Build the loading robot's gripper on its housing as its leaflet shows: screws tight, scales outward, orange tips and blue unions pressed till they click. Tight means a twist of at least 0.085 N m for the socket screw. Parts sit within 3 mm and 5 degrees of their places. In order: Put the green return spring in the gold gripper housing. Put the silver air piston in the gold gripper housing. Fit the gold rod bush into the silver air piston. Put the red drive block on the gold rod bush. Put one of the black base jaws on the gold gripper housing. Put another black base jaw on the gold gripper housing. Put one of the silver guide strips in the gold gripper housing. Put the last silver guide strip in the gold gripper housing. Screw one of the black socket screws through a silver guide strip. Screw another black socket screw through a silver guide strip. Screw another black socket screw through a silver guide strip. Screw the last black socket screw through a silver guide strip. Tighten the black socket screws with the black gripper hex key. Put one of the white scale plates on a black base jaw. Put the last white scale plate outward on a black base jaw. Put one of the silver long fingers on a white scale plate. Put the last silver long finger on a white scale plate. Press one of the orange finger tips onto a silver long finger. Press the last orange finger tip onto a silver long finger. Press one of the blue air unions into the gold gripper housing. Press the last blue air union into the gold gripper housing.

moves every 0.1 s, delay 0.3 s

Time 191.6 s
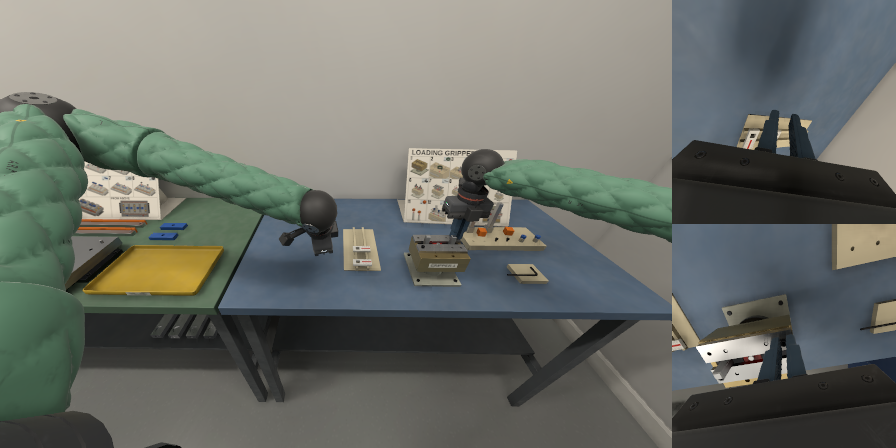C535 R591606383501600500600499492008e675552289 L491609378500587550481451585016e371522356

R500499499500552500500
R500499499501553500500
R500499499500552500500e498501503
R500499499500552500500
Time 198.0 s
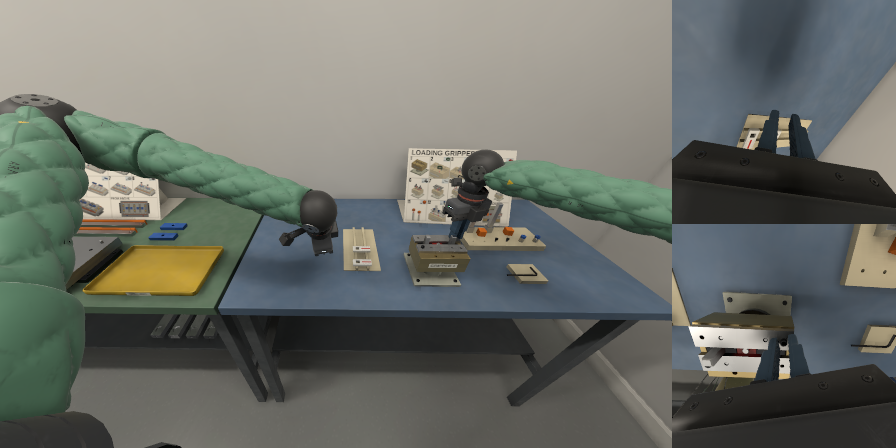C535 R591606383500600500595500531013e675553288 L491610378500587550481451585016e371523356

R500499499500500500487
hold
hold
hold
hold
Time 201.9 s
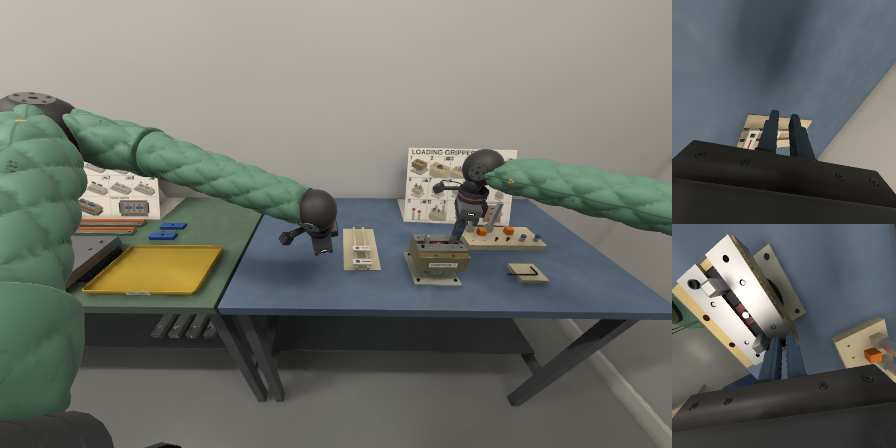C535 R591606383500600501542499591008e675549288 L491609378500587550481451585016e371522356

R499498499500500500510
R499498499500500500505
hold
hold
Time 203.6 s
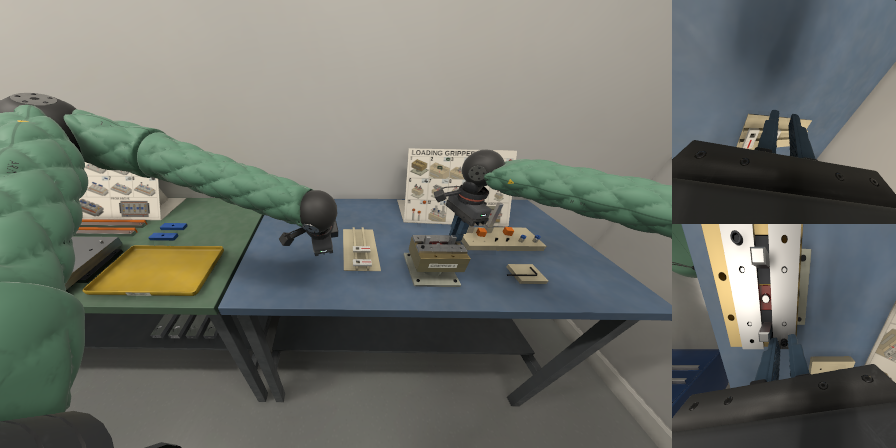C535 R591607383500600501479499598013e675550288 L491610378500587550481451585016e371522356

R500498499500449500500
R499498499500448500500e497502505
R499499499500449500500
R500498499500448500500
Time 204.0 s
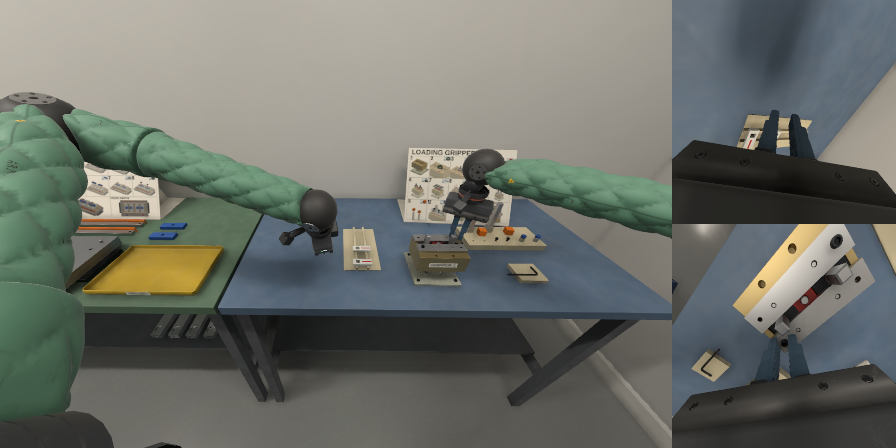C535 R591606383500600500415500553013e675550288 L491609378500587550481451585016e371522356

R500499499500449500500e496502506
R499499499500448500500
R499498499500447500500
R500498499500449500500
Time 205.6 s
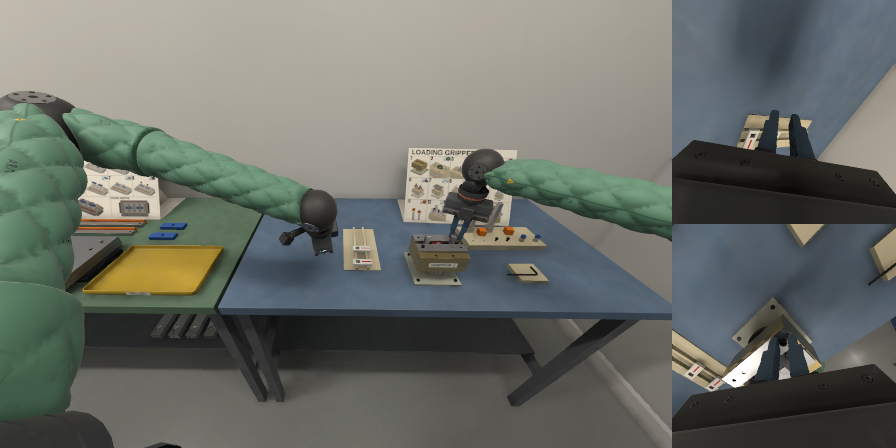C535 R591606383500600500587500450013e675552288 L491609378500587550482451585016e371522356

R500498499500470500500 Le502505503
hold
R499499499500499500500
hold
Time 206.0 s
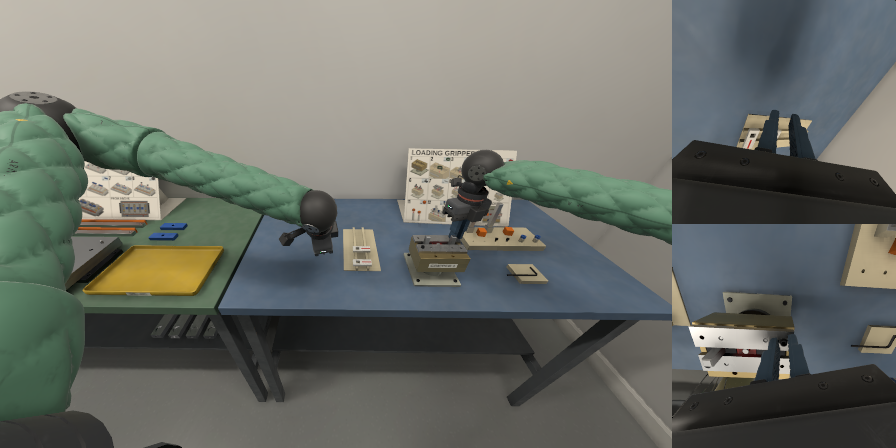C535 R591607383500600500595500531013e675554288 L491610378500587550481451585016e371522356

R500499499500500500487
hold
hold
hold
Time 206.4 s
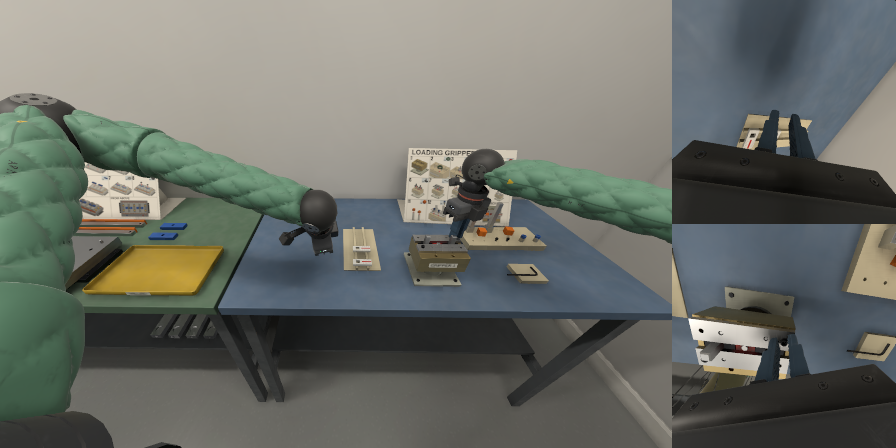C535 R591606383500600500594500535013e675553288 L491609378501587550481451585016e371523356

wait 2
R500498499500504500500
R500498499500522500500e496498506
R500498499500542500500
R500498499500551499500
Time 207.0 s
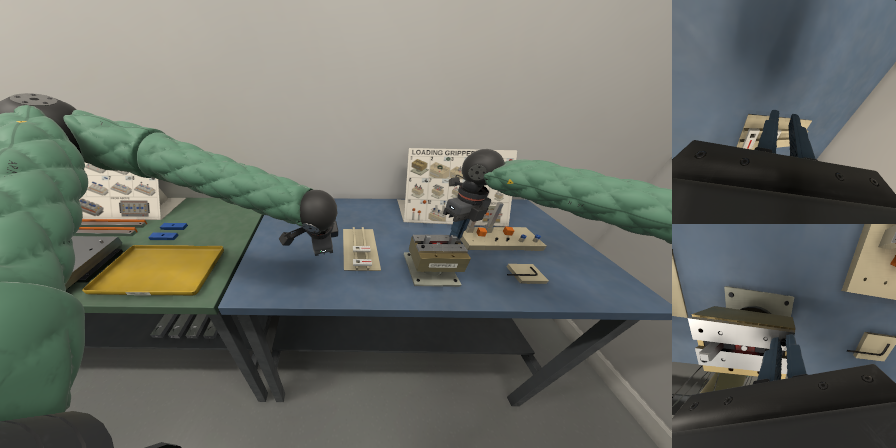C535 R591606383500600500594500534008e675553288 L491610378500587550481451585016e371523356

R500498499500552499500e496501504
R500498499501551500500
R500498499501551500500
R500498499500552500500
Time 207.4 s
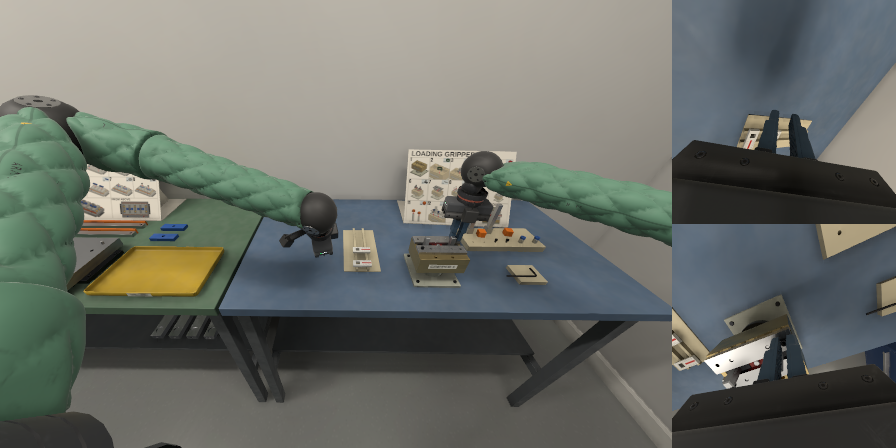C535 R591607383500600499596500472008e675553289 L491610378500587550481451585016e371523357

R500498499500552500500e497499505
R500498499500552499500
R500498498500552499500
R500498498500552500500e498500503
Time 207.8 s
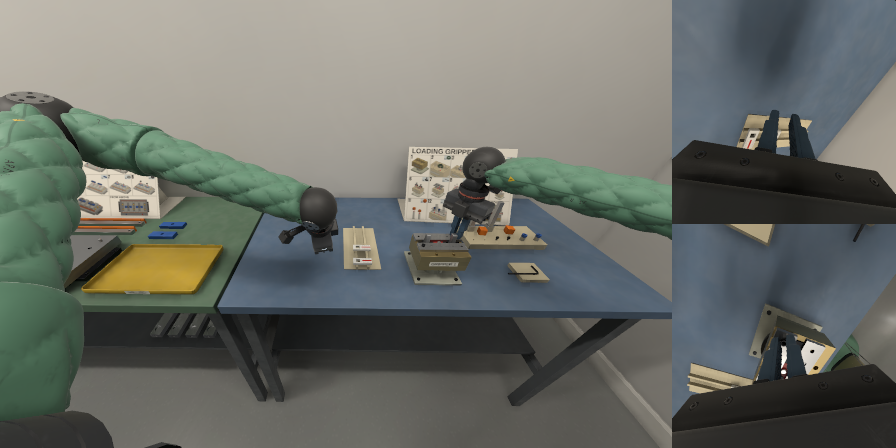C535 R591605383500600499548500412008e675551288 L491608378500587550481451585016e371522356

R500498498500553500500
R500498498500552499500
R500498498500551499500
R500498498500552500500
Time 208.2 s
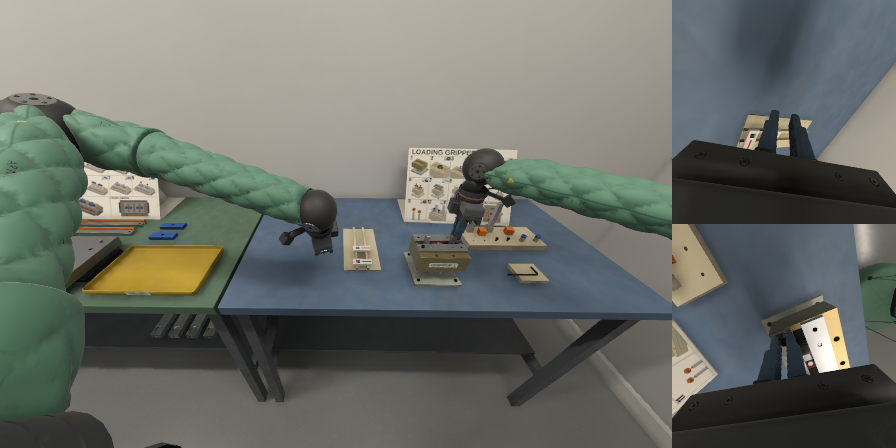C535 R591606383499600499480499402008e675551288 L491609378500587550481451585016e371522356

R500498498500552500500e497500505
R500498498500553499500
R500498498500552499500
R500498498500551500500e498501503
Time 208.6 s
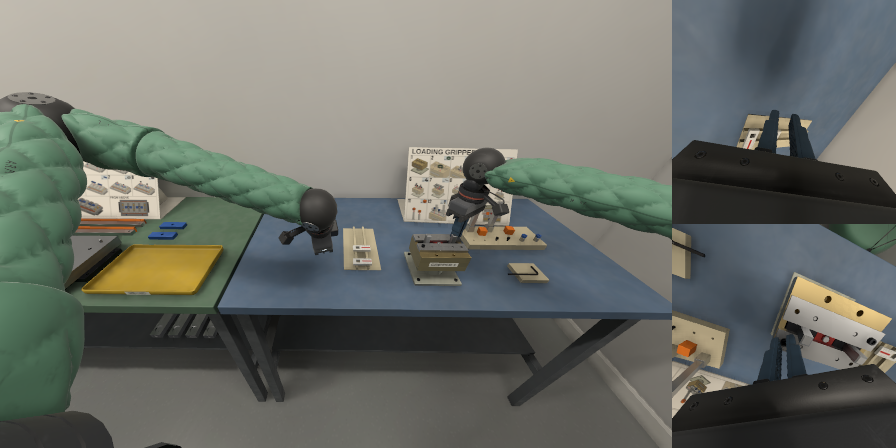C535 R591606383499600500411499455008e675551288 L491609378500587550481451585016e371522356

R500498498500552500500
R500498498500552500500
R500498498500552500500e496500506
R500498498500552500500
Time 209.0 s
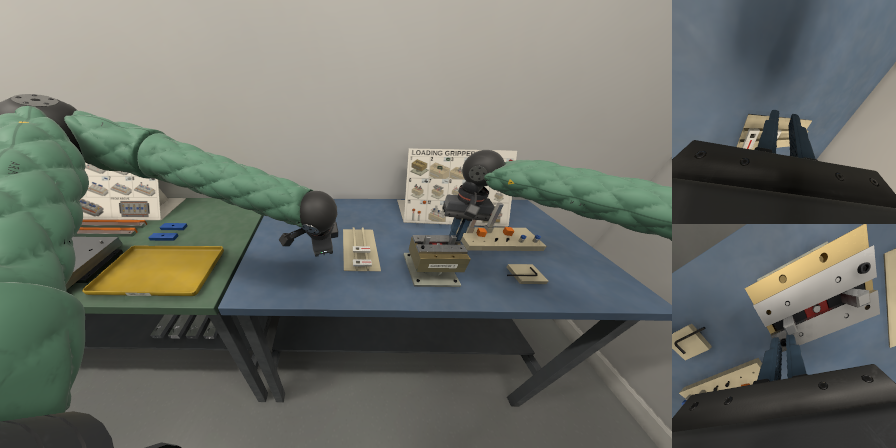C535 R591606383499600500405499532008e675550288 L491609378500587550482451585016e371522356

R499498498500552500500
R499498498499552500500e496498506
R500498499499552500500
R500499499500552500500
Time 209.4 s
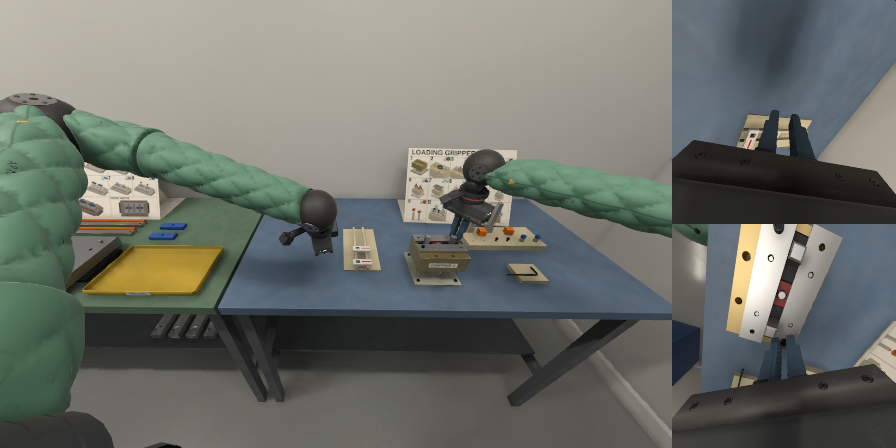C535 R591606383500600501457499590008e675550288 L491609378500587550481451585016e371522356

R500499498500549499500
R500499498500531500500
hold
R500499498500502500500
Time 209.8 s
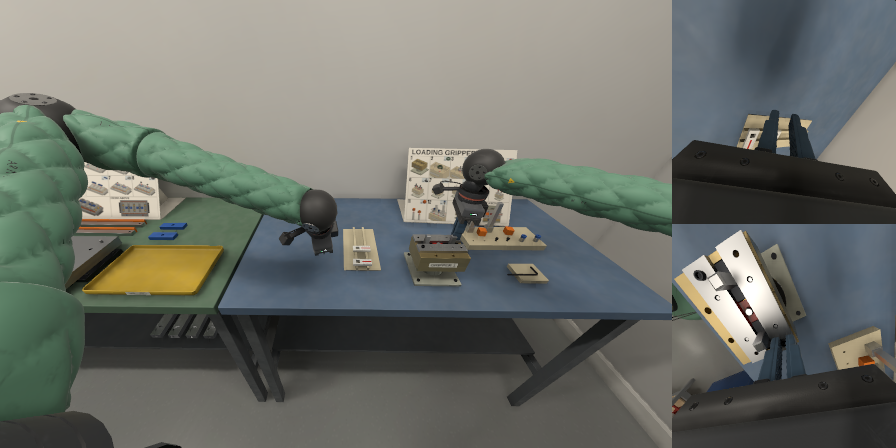C535 R591606383500600501524500597008e675549288 L491609378500587550481451585016e371522356

hold
R500499498499500500510
R500499498499500500506
hold
hold
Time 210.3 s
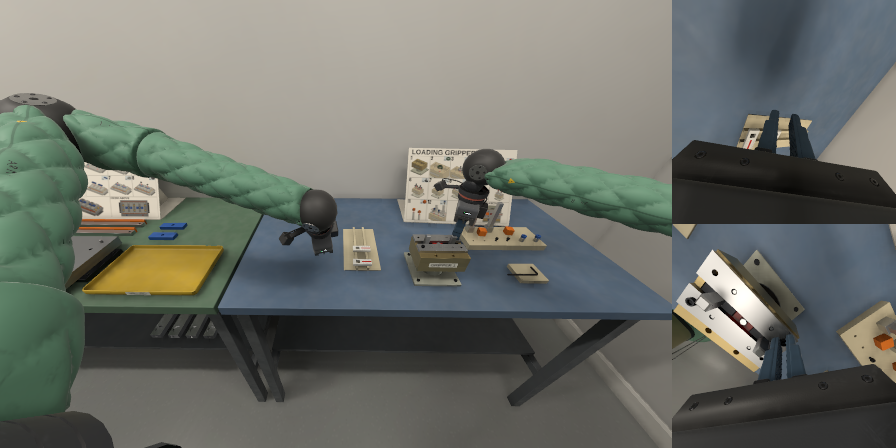C535 R591606383500600501549499587008e675550288 L491609378500587550481451585016e371522356

hold
hold
hold
hold
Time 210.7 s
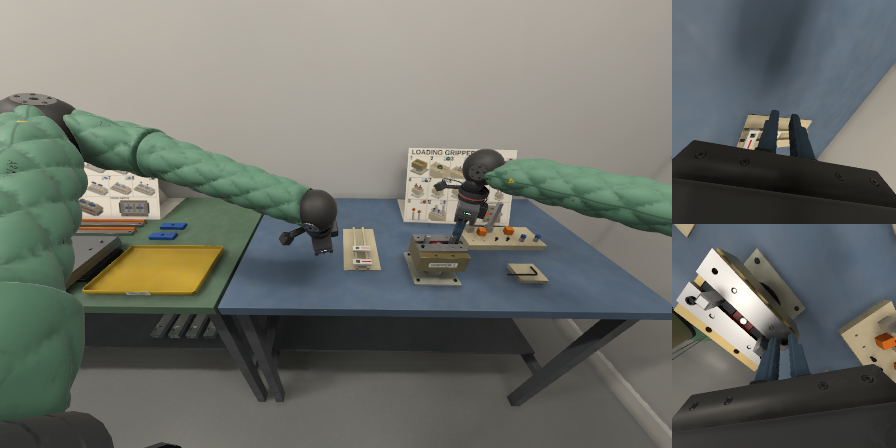C535 R591606383500600500549500587014e675550288 L491609378500587550481451585016e371522356

R499492499
R500485500500498500500
R506482502501487500500
R511484504501475500500e499495501
R516491506500467500500e499496501
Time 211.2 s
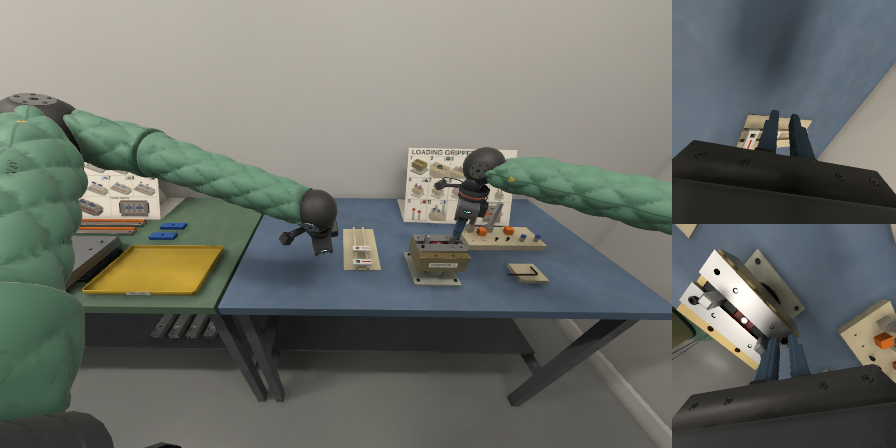C535 R591604383500600500549500587014e675549288 L491609378500587550481451585016e371522356

R518497507500462500500
R518501507500461500500
R516501506500460500500
R515501506500460500500
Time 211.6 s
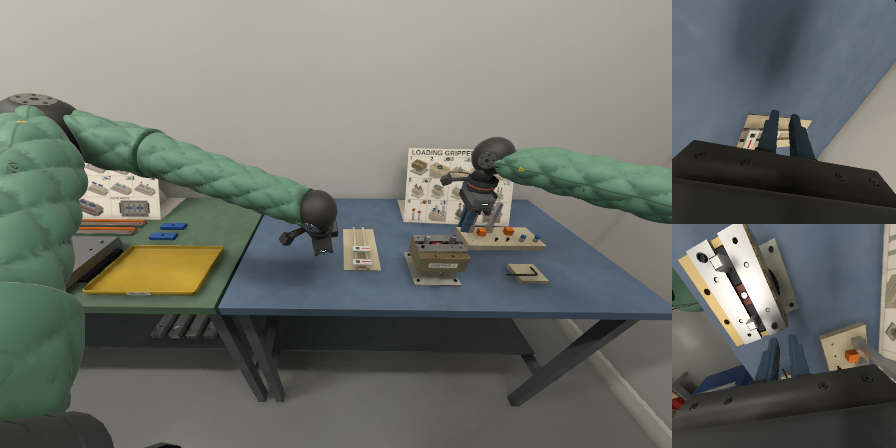C535 R596600385500600500518500598014e676547287 L491609378500587550481451585016e371523356

R514501505500460499500
R513502505500461499500e499502502
R514503505500460500500
R513502505500460500500
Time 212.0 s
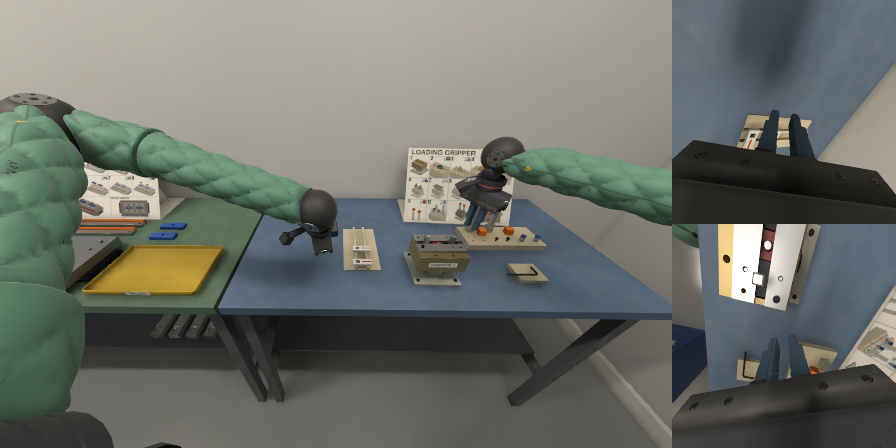C535 R604601389499600500451500587014e677549285 L491609378500587550482451585016e371522356

R513502505501460500500
R513502505500460500500
R512502504500461500500e498504504
R512502504500460500500e498503504
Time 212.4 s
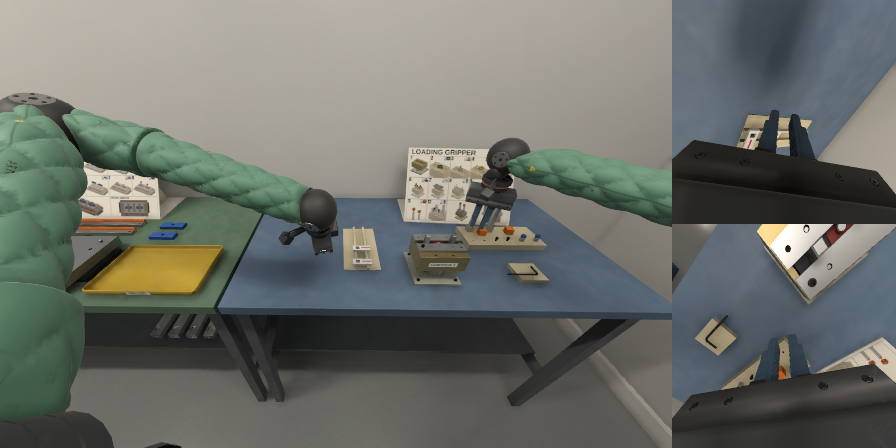C535 R610602391500600500409500542014e677549284 L491609378500587550481451585016e371522356

R512503505500459500500e497503505
R511503505500460500500e497503505
R512502505500460500500
R512501504500460500500
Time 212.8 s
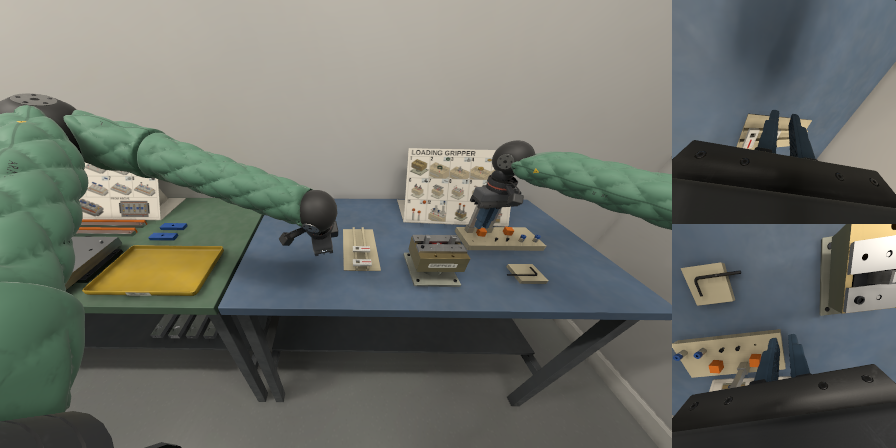C535 R616605394500600500401500483014e678551283 L491610378500587550481451585016e371523356

R512504504500459500500
R512503504500460500500
R511503505500461500500e497504506
R511503505500461500500e496502507
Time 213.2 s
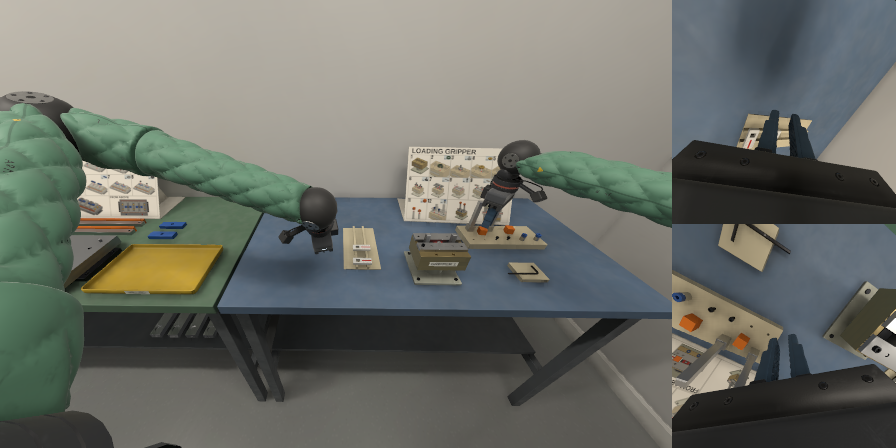C535 R622605396500600499430499429014e678551283 L491608378500587550481451585016e371522356

R512504504500460500500e497504506
R512505504500460500500e497507505
R512503505500460500500e496504507
R512505505500460500500e496505507
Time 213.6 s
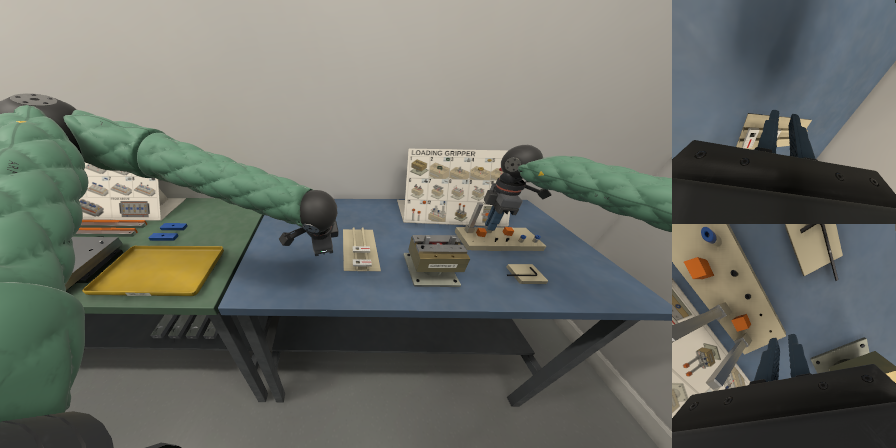C535 R628609398500600499483499401014e678552283 L491610378500587550481451585016e371522356

R512504505500459500500e496504507
R513504505500459500500e496504507
R514505505500460500500
R514507506500460500500
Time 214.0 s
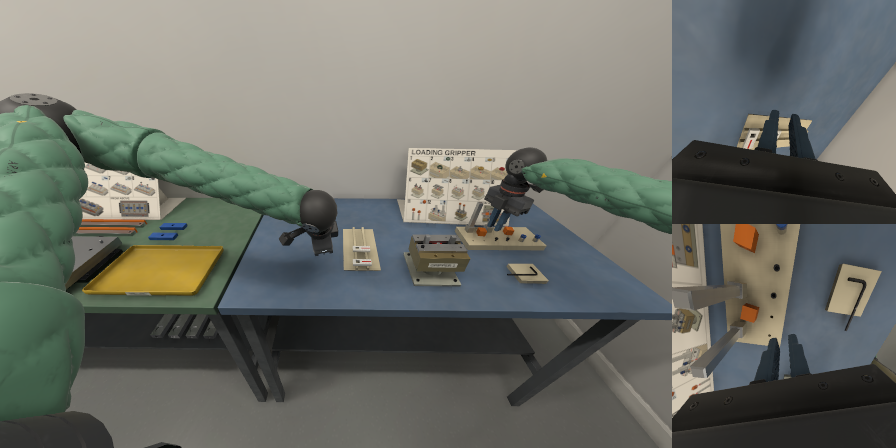C535 R633611401500600500543500410014e678554282 L491610378500587550482451585016e371523356

R514508506500461500500
R514509506500463500500
R513509505500466500500
R508508503501475500500
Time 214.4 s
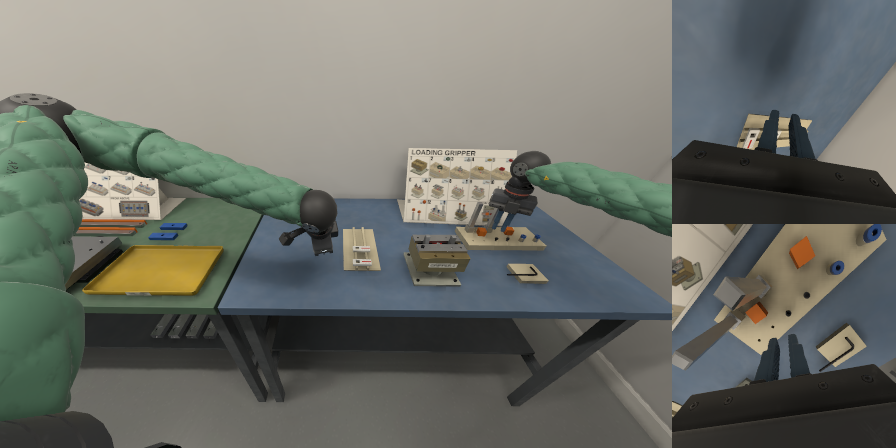C535 R640615404500600499587500452014e678555283 L491609378500587550482451585016e371523356

R504506501501485500500
R501502499500493499500
R499499499
R498498499500500500500
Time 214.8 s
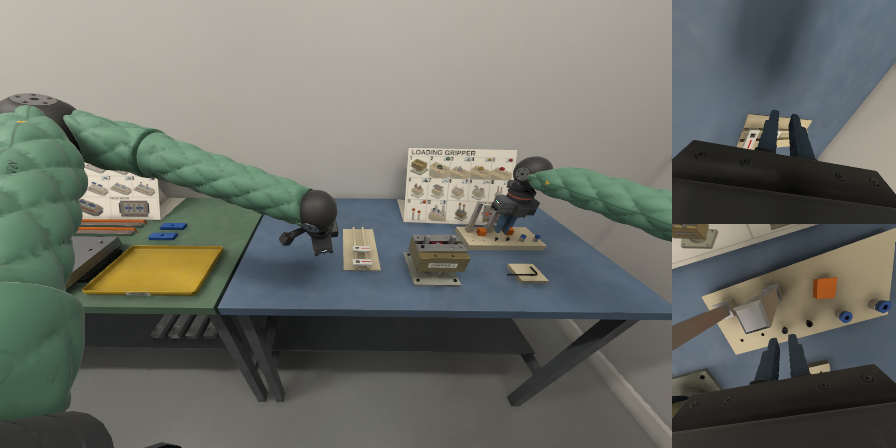C535 R645619406500600500600500494014e678558283 L491610378500587550482451585016e371523356

hold
hold
hold
hold
hold
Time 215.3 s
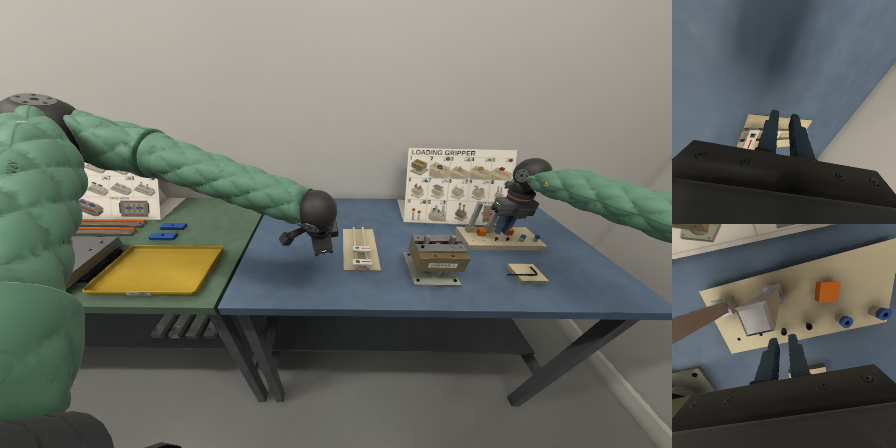C535 R645620406500600500600500498014e678558283 L491610378500587550482451585016e371523356

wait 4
R499505500500500500504e495501509
R500513501
R500515501
R499513499
R499509499
R499503499
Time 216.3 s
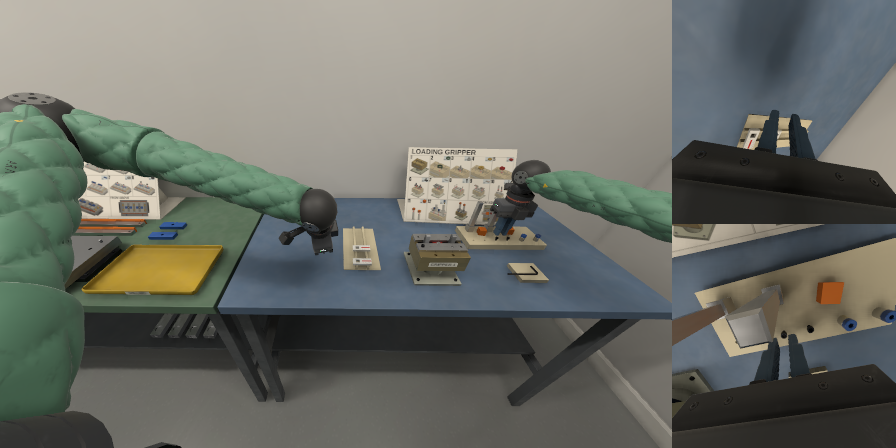C535 R645623406500600500600500498015e678558284 L491609378500587550482451585016e371522356

hold
R499498499
hold
hold
